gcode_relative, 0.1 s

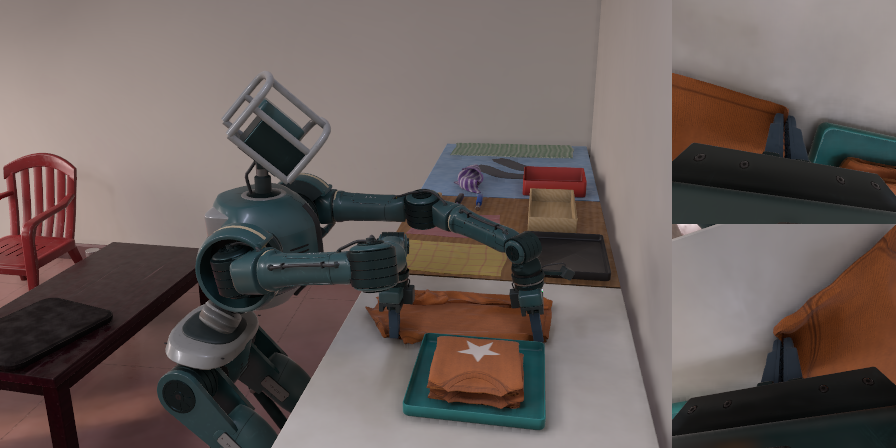R 328 -6 16, 1 0 -100, 0 100 0, 2. L 644 37 16, 20 -1 -98, 2 -100 1, 4. Base. Camera 626 -1529 781, -26 92 -31, 97 26 -3

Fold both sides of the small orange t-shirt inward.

T1 G91 G1 X-0.2 Y1.1 Z6.0 A0.0 B0.0 C0.0 S0.0
T2 G91 G1 X0.2 Y0.7 Z4.0 A-1.1 B0.0 C0.0 S6.0
